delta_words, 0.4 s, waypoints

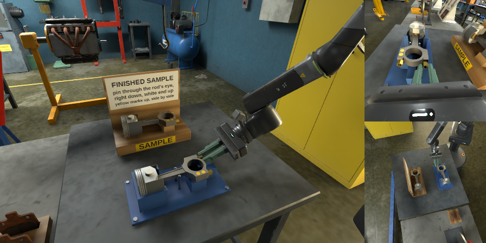R 71 410 463, -85 45 -27, -38 -19 90, 14. Base. Camera 465, 0 52 85, 100 -1 0

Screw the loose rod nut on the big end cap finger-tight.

R left 1 tipnear 44 tipright 19 close 4
